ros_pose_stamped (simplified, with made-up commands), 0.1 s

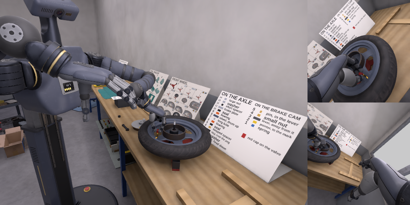R 470 -241 367, 21 15 -97, 79 55 26, 96, tips 15 -11 124, 21 103 125, 4 105 126, -13 105 122, -28 103 103. L 489 117 130, 1 0 -100, -88 -47 -1, 4, tips 14 -38 124, 23 -58 125, 6 -56 125, -10 -42 58, -22 -41 53. Base. Camera 694 -568 523, -29 89 -34, 95 32 2
right_pose: {position: {x: 0.4697, y: -0.2410, z: 0.3670}, orientation: {x: 0.458, y: 0.880, z: 0.115, w: 0.061}}
right_gripper: {position: 0.0960}
right_thumb: {thumb_x: 0.0152, thumb_y: -0.0106, thumb_z: 0.1236}
right_index: {index_x: 0.0209, index_y: 0.1030, index_z: 0.1251}
right_middle: {middle_x: 0.0037, middle_y: 0.1048, middle_z: 0.1256}
right_ring: {ring_x: -0.0128, ring_y: 0.1050, ring_z: 0.1217}
right_little: {little_x: -0.0276, little_y: 0.1031, little_z: 0.1029}
left_pose: {position: {x: 0.4887, y: 0.1173, z: 0.1297}, orientation: {x: -0.856, y: 0.517, z: -0.002, w: 0.002}}
left_gripper: {position: 0.0039}
left_thumb: {thumb_x: 0.0145, thumb_y: -0.0379, thumb_z: 0.1244}
left_index: {index_x: 0.0234, index_y: -0.0576, index_z: 0.1250}
left_middle: {middle_x: 0.0062, middle_y: -0.0559, middle_z: 0.1251}
left_ring: {ring_x: -0.0100, ring_y: -0.0420, ring_z: 0.0580}
left_little: {little_x: -0.0219, little_y: -0.0407, little_z: 0.0527}
base: {forward: 0.0000, left: 0.0000, turn_left: 0.000}

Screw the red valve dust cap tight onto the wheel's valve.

right_pose: {position: {x: 0.4697, y: -0.2409, z: 0.3671}, orientation: {x: 0.458, y: 0.880, z: 0.115, w: 0.061}}
right_thumb: {thumb_x: 0.0152, thumb_y: -0.0109, thumb_z: 0.1232}
right_index: {index_x: 0.0209, index_y: 0.1045, index_z: 0.1250}
right_middle: {middle_x: 0.0045, middle_y: 0.1048, middle_z: 0.1256}
right_ring: {ring_x: -0.0128, ring_y: 0.1058, ring_z: 0.1217}
right_little: {little_x: -0.0274, little_y: 0.1028, little_z: 0.1031}
left_pose: {position: {x: 0.4888, y: 0.1173, z: 0.1256}, orientation: {x: -0.856, y: 0.516, z: -0.001, w: 0.002}}
left_gripper: {position: 0.0000}
left_thumb: {thumb_x: 0.0145, thumb_y: -0.0448, thumb_z: 0.1224}
left_index: {index_x: 0.0232, index_y: -0.0550, index_z: 0.1242}
left_middle: {middle_x: 0.0065, middle_y: -0.0524, middle_z: 0.1234}
left_ring: {ring_x: -0.0103, ring_y: -0.0424, ring_z: 0.0578}
left_little: {little_x: -0.0208, little_y: -0.0408, little_z: 0.0533}
